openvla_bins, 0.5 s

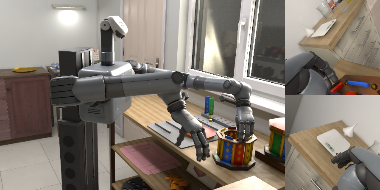R 166 182 995, -2 96 27, 66 21 -72, 96, tips 17 -13 122, 29 106 123, 6 107 125, -18 107 121. L 434 187 1285, -1 98 19, 4 -19 98, 21, tips 17 -27 124, 25 -64 124, 6 -64 125, -13 -40 65. Base. Camera 665, 2 -96 -27

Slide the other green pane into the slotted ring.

128 128 128 128 128 128 255 128 128 128 128 128 128 128 128 128 128 128 128 129 97 157 127 120 126 49 129 127 128 128 128 128 128 128 128 128 128 128 128 128 128
